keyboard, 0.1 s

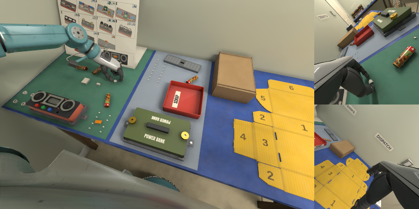R 500 158 2, 0 100 0, 31 0 95, 96, tips 15 -12 123, 21 106 124, 4 106 125. L -198 454 438, -5 100 0, -100 -5 1, 13, tips 15 -28 124, 15 -69 125, 7 -43 74. Base. Head 18 57. Camera 471, 0 84 55, 100 0 0

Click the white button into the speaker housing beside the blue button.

L> r5 index 0 1 0
